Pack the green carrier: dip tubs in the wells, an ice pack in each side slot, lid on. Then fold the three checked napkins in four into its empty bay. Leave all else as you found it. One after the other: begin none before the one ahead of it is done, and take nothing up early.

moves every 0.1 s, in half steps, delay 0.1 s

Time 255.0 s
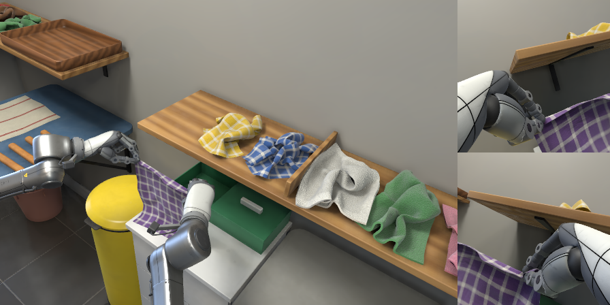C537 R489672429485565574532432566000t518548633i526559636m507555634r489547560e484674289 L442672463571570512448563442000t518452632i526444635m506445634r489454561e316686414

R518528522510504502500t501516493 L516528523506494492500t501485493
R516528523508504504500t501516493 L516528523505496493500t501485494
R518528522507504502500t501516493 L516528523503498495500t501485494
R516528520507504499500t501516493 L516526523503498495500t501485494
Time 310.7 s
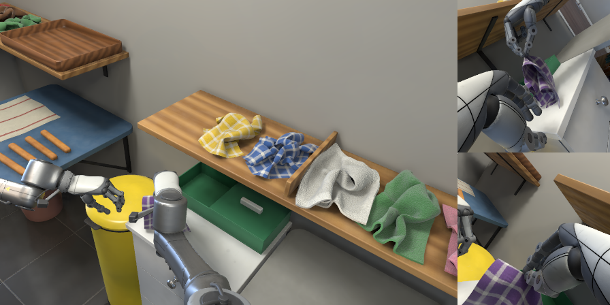C537 R465684439492588546484453587000t519550632i526559635m507556635r489547560e505632314 L424709446545589505411546492026t515470634i525428635m507428635r489457571e293660433

Rt501513494
R500498497500498500500t501513494
R500498497500494497500t501513494
R502498496499486496500t501513494
R505500493501478494500t501513494
R508500494499474493500t501513494
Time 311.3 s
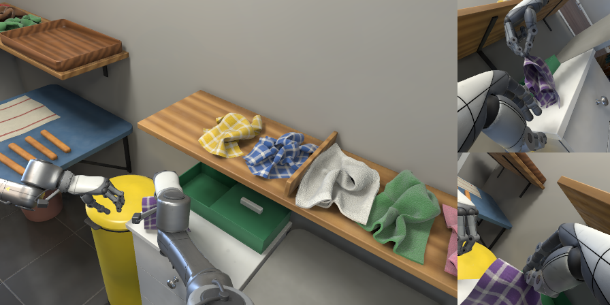C537 R466684438490589545475454585000t519550632i526559635m507556635r489547560e506630314 L424709446545589505411546492026t515470634i525428635m507428635r489457571e293660433

R509504492499472493500t501513494
R511504491499474493500t501513494
R512506490499474496500t501513494
R515508493497476497500t501513494
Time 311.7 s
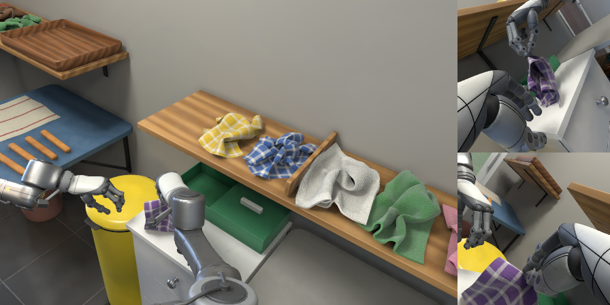C537 R468686437486590542456456579000t519550632i526559635m507556634r489547560e506626316 L424709446545589505411546492026t515470634i525428635m507428635r489457571e293660433

R520514496497476497500t501513494
R526518497497476497500t501513494
R530522496499478498500t501513494
R532524495499482498500t501513494
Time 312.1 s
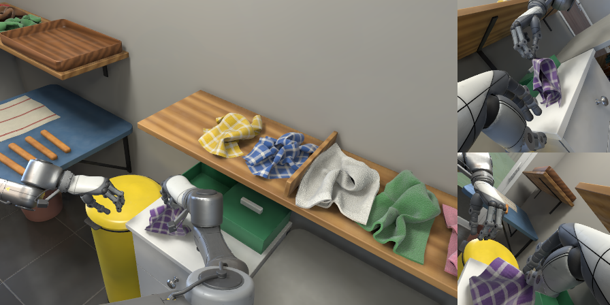C537 R473690436481590538443458570000t519550632i526559635m507556634r489547560e505625320 L424709446545589505411546492026t515470634i525428635m507428635r489457571e293660433

R529524492497484497500t501513494
R528526490497488497500t501513494
R528530487496490498500t501513494
R527534486496492498500t501513494
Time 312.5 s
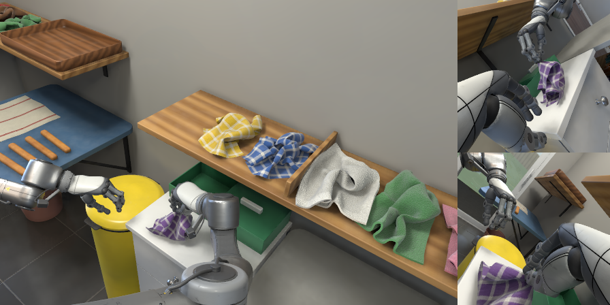C537 R479696434478591534435460565000t519550632i526559635m507556634r489547560e503627323 L424709446545589505411546492026t515470634i525428635m507428635r489457571e293660433

R529534484496494498500t501513494
R527538483494494499500t501513494
R528538480496496501500t501513494
R526536481497498503500t501513494
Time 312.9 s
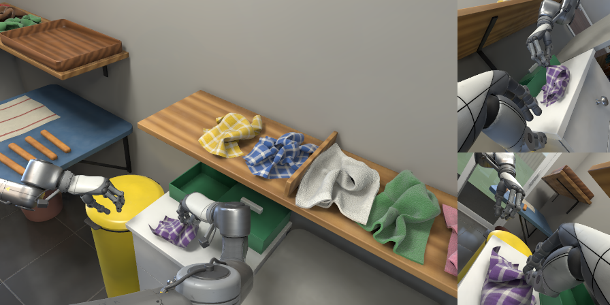C537 R485704431477592531433462563000t519550632i526559635m507556634r489547560e501631325 L424709446545589505411546492026t515470634i525428635m507428635r489457571e293660433

R523536481495500504500t501513494
R522536482495500504500t501513494
R520532484495500504500t501513494
R515524487t501513494
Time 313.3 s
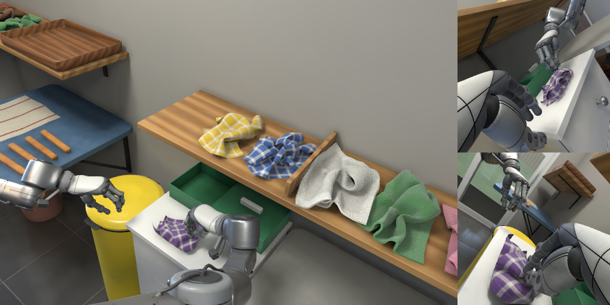C537 R490713427474592527434462564000t519550632i526559635m507556634r489547560e498637327 L424709446545589505411546492026t515470634i525428635m507428635r489457571e293660433

R511516491497502500500t501513494
R503508495t501513494
R499500496498500501500t501513494
R499498496t501513494
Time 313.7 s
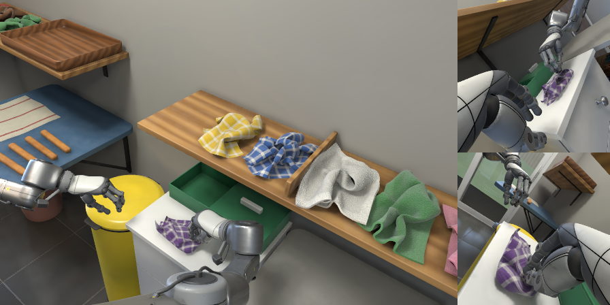C537 R491714427473593526434463565000t519550632i526559635m507556634r489547560e496639328 L424709446545589505411546492026t515470634i525428635m507428635r489457571e293660433

Rt501513494
Rt501513494
Rt501513494
Rt501513494
R499494498t501513494
Rt501513494
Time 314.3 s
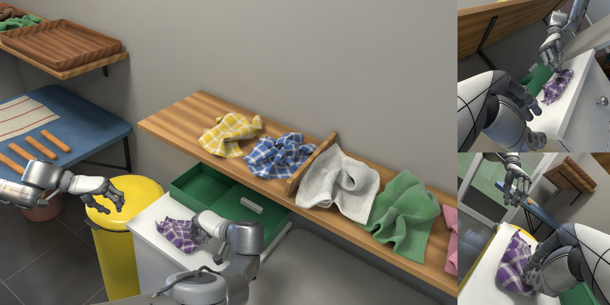C537 R491714427473593526434463565000t519550632i526559635m507556634r489547560e496639328 L424709446545589505411546492026t515470634i525428635m507428635r489457571e293660433

Rt501513494
Rt501513494
Rt501513494
Rt501513494 L502498499498500501500t500499500i500502500m500501500
Rt501513494 L504498502497498503500i500501500m500500501
Rt501513494 L510498502493494504500t500494498i500503499m500503499r500499499
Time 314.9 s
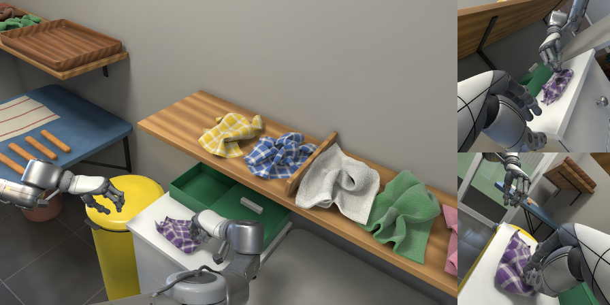C537 R491714427473593526434463565000t519550632i526559635m507556634r489547560e496639328 L424709446545589504411545491025t515470634i525429635m507428635r489457571e294660434

Rt501513494 L519496505485486507500t500499500i500501500m500501500r500499500e528494518
Rt501513494 L529494510478482511500t500499500m500501500e540490524
Rt501513494 L533494512475480510500t500492498i500504499m500504499r500500499e545492523
Rt501513494 L533496509476480509500t500501500i500501500m500501500r500500501
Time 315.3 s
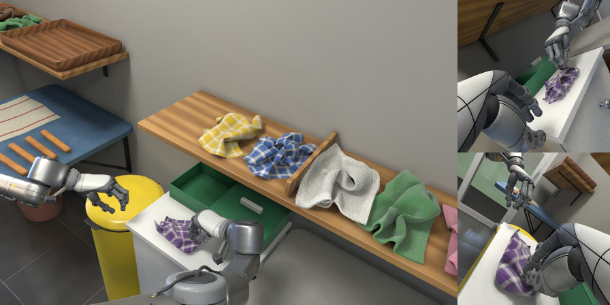C537 R492714427473593526434463565000t519550632i526559635m507556634r489547560e496639328 L430709448539592495411537474018t516466633i525431635m507431635r489456571e301658437

Rt501513494 L531496506478482508500t500499500i500501500m500501500r500500501
Rt501513494 L529496504478484508500t500494499i499504500m500504499r500500498
Rt501513494 L529496504477484506500t499502501i500499500m500499500r500501500
Rt501513494 L530496502478484505500
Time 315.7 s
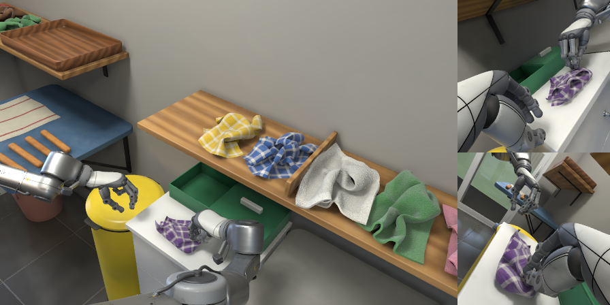C537 R491714427473593526434463565000t519550632i526559635m507556634r489547560e496639328 L435708449535592485413527459011t517462633i525434635m507434634r489456570e309658440

Rt501513494 L528496500480486504500m500498501r500500502
Rt501513494 L527498498480486504500
Rt501513494 L526498497481488502500
Rt501513494 L525498495483488501500
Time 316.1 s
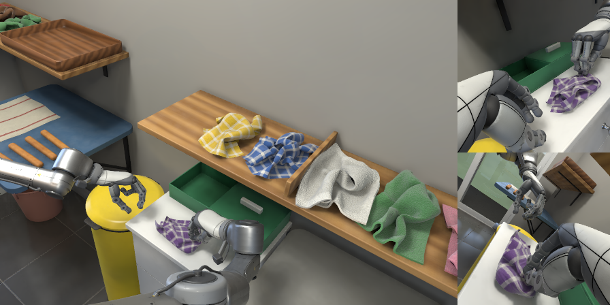C537 R491714427473593526434463565000t519550632i526559635m507556634r489547560e496639328 L442708449535590473417516446020t516467634i525431635m507432635r489457572e315659441

Rt501513494 L526498494482488500500
Rt501513494 L525498493484490500500
Rt501513494 L525498490484490500500
Rt501513494 L524498491484490500500
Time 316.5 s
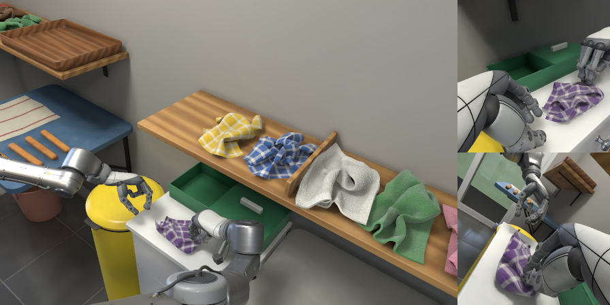C537 R491714427473593526434463565000t519550632i526559635m507556634r489547560e496639328 L447708448537586466421509439020t516467634i525431635m507432635r489457572e321662440

Rt501513494 L524498488486492499500
Rt501513494 L523498487486492499500
Rt501513494 L521500485487492497500
Rt501513494 L520500486489492499500
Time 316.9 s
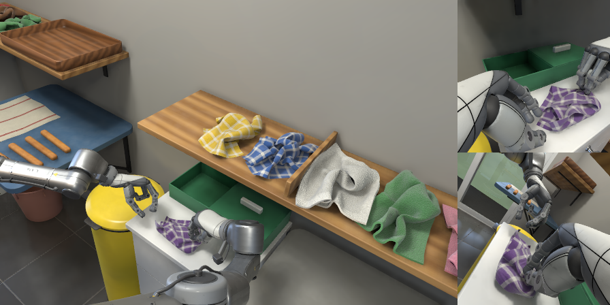C537 R492714427473593526434463565000t519550632i526559635m507556634r489547560e496639328 L453708445540581458426502433020t516467634i525431635m507432635r489457572e325665438

Rt501513494 L520510484489494499500
Rt501513494 L520518481490494498500
Rt501513494 L516528479492494499500
Rt501513494 L515530480494496499500
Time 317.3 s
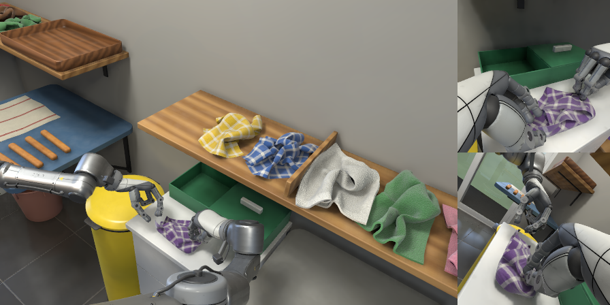C537 R492714427473593526434463565000t519550632i526559635m507556634r489547560e496639328 L457712441543578454429497430020t516467634i525431635m507432635r489457572e329669434

Rt501513494 L510524484497498500500
Rt501513494 L505514491
Rt501513494 L501506494
R497498497t501513494 L500502497499500498500
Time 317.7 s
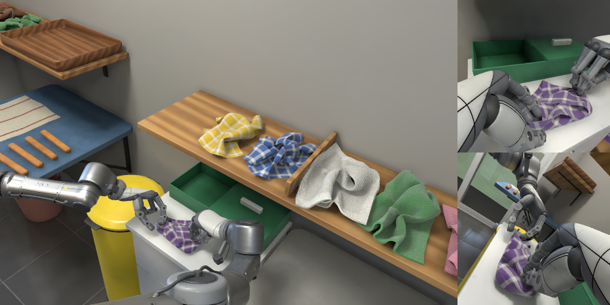C537 R492714427473593526434462565000t519550632i526559635m507556634r489547560e496639328 L459716439543577453430496429020t516467634i525431635m507432635r489457572e331672432

Rt501513494
Rt501513494
Rt501513494
Rt501513494
Rt501513494 L497496500
Rt501513494
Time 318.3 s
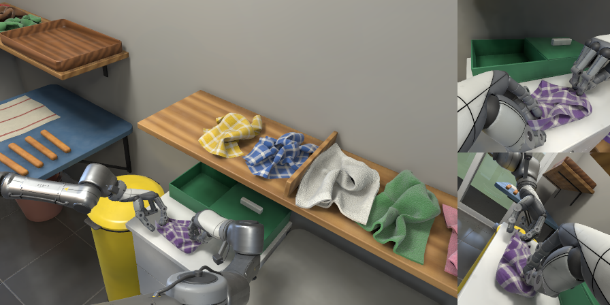C537 R492714427473593526434462565000t519550632i526559635m507556634r489547560e496639328 L459716439544576452430496429020t516467634i525431635m507432635r489457572e331672432

Rt501513494 L497498500
Rt501513494
Rt501513494
Rt501513494
Rt500510496i498492497m499493497r500500501 Lt501496500i500502500m500503500
Rt499498499i499501499m500502499r500498505 L496498501t501495500i500504500m500505500
Rt497484502i500510500m500513500r500497508 L496496501t501495500m500505500
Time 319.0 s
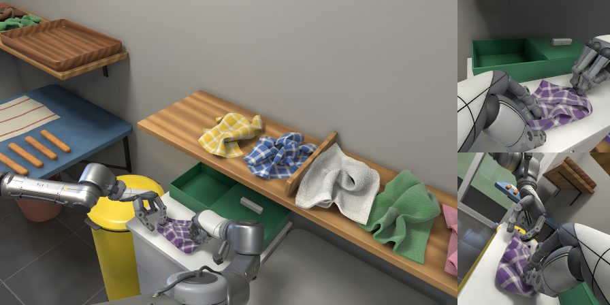C537 R492714427473593526434462565000t519550632i526559635m506555635r489546561e496639328 L459716439544576452430496429016t516465634i525432635m507433635r489457572e330672432

Rt496480502i500512500m501516501r500500507 L496496501t501496500i500504500m500505500
R497496497r500499506 Lt501496500i500504500m500505500
R499492496r500499504 L497498500t501496500i500504500m500505500
R500490497 Lt501496500i500504500m500505500
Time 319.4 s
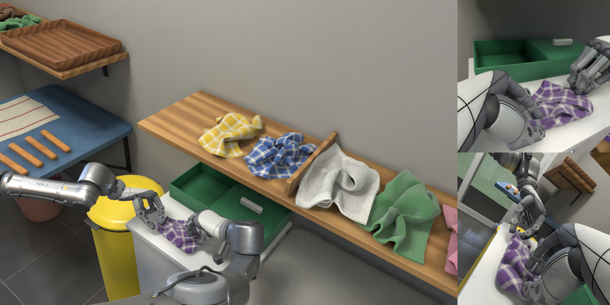C537 R491714427473593526434462565024t515531634i526571635m507571635r489544570e497638327 L458716440544576452430496429005t517460634i525437635m507440635r489457572e330671432

R500490497m500501500 Lt501496500i500504500m500505500
R497490497 Lt501496500i500504500m500505500
R497486497 Lt501495500i500505500m500506500
R497488497 Lt501494500i500506500
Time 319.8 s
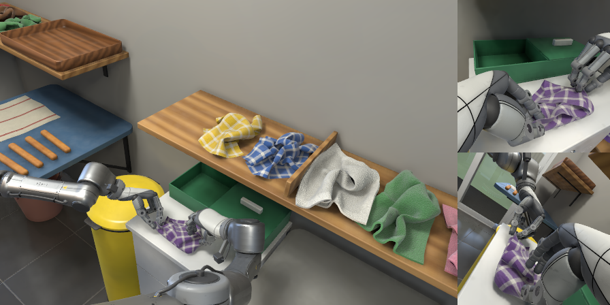C537 R492712427473593526434462565026t515530634i526571635m507572635r489543571e498637327 L458716440544576452430496429000t517458635i526441636m507444637r489457572e330671432

Lt500498499i500506499
R497496497 Lt501491498m499506497
Lt502482494i498507497m499510495r500500497
Lt503474491i496509496m498513493
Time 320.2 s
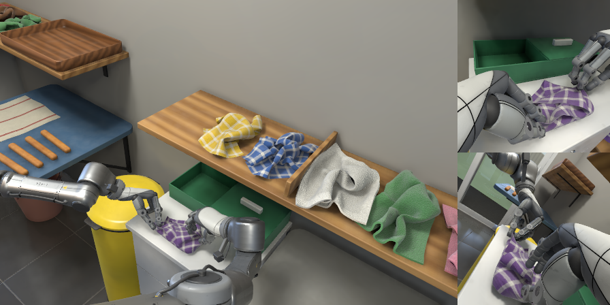C537 R492711426473593526434462565026t515530634i526571635m507572635r489543571e498636326 L458716440544576452430496429000t517458636i527446636m507446637r489456572e330671432

Lt503472489i496510496m498514492r500500497
Lt503473489r500500497
Lt503475489r500500497
Lt503476490i497512495r500500497
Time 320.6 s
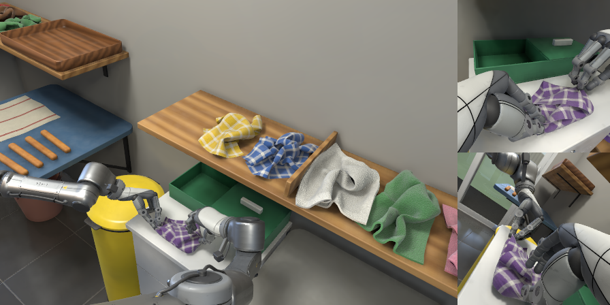C537 R492711426473593526434462565026t515530634i526571635m507572635r489543571e498636326 L458716440544576452430496429000t518455635i525444636m505449636r489456567e330671432

Lt503476490r500499497
R502496493500502500500 L497492497503498500500t503476490r500499497e504496505
R507490486500508500500 L498482494506498501500t503476490r500499497e503498503
R520480471502516499500 L496464493510496502500t503476490r500499497
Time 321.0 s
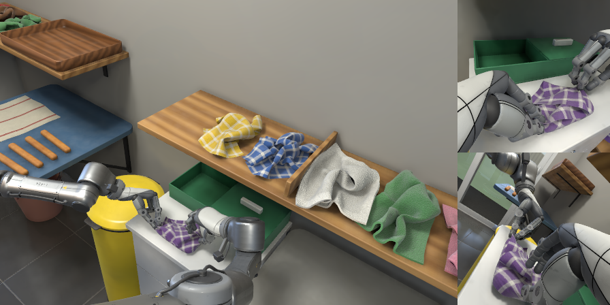C537 R492711426473593526435463566026t515530634i526571635m507572635r489543571e500635324 L458715440544577454430497428000t518455635i525444636m505449636r489455563e329671433

R533470452502526499500 L496444488515492503500t503476490
R542464440500530500500 L494430487518490503500t503476490r500499499
R543464436501528502500 L496426485521492504500t503476490r500499499
R543470436501526502500 L497426487519494505500t503476490
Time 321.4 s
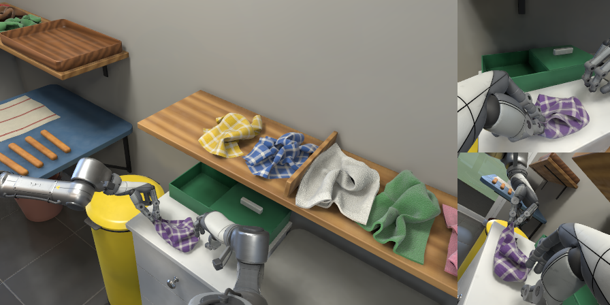C537 R500705416479593531448463577026t515530634i526571635m507572635r489543571e509629305 L457703438544583465434503425000t518455635i526444636m505449636r489454561e329672432

R545476435500524500500 L496428488518494503500t503476490e517482517
R545476432501522502500 L497428487517494505500t503476490
R545478429503520500500 L499428483517496505500t503476490
R547482425504518502500 L502424480517496505500t503476490
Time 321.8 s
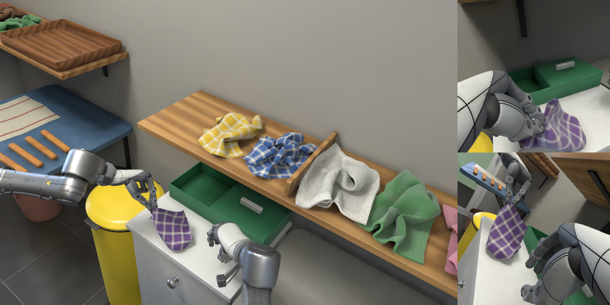C537 R510700402485592535462462584026t515530634i526571635m507572635r489543571e512626286 L457689436543588479438512423000t518455635i526444636m505449635r489454560e333668435

R546484424504516502500 L502426477514496504500t503476490
R544486428504514502500 L505426475514498504500t503476490
R539488434504512502500 L508426475515498506500t503476490e552466519
R529492448504508502500 L511426476515498506500t503476490e559462519
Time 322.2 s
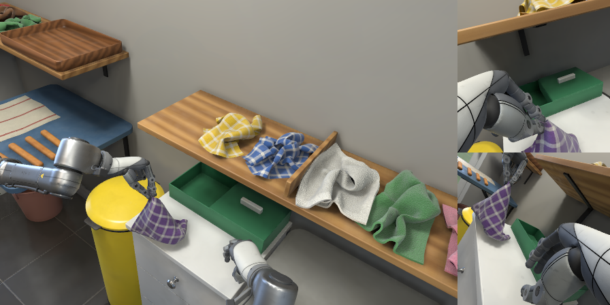C537 R520697387488591539473459587026t515530634i526571635m507572635r489543571e511624270 L458673432541591489439519423000t518455635i526444636m505449635r489454560e342663438

R519496464503504500500 L513428474514498504500t503476490e560464516
R509498482500502500500 L513430474514498504500t503476490m500510494e561464512
L515430477515498506500t503476490e564460509
L518430478515498506500t503476490e568456507
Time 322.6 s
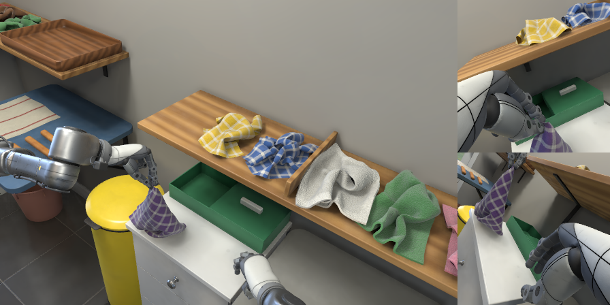C537 R524696380489591541476458587026t515530634i526571635m507572635r489543571e511624266 L461658427538592500440525424000t518455635i526444636m506449635r489454560e354656441

L521428475517498505500t503476490e569454506
L523426474517498505500t503476490e572448503
L526424471517498505500t503476490e574444499
L529426469517498505500t503476490e575444493
